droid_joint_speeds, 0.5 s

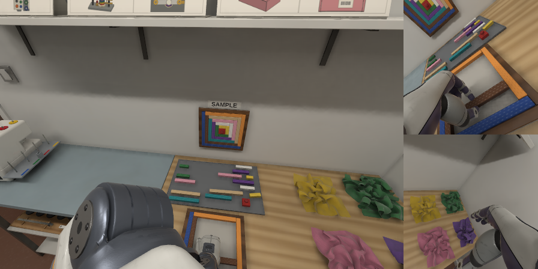R joints 105 10 -74 81 -113 97 -114, 595 35 522, 0 0 -100, 100 0 0, 96, tips 15 -12 123, 21 106 124, 4 106 125, -13 107 122, -28 104 102. L joints -41 13 -16 134 -38 -77 76, 253 258 43, 5 1 -100, -63 -78 -4, 5, tips 15 -32 124, 16 -60 125, 6 -45 63, -10 -42 56, -22 -42 51. Torso joints 791. Base. Camera 95 75 738, 42 70 -58, 86 -52 0

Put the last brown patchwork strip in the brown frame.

[0.00, 0.00, 0.00, 0.00, 0.00, 0.00, 0.00, 0.00, 0.000, 0.000, 0.000, 0.000, 0.000, 0.000, 0.000, 0.000, 0.000, 0.000, 0.000, 0.000, 0.000, 0.000, 0.000, 0.02, -0.01, -0.01, -0.06, -0.02, 0.00, 0.00, 1.00, 0.000, 0.000, 0.000, 0.000, 0.000, 0.000, 0.000, 0.000, 0.000, 0.000, 0.000, 0.000, 0.000, 0.000, 0.000, 0.000, 0.000, 0.000, 0.000]
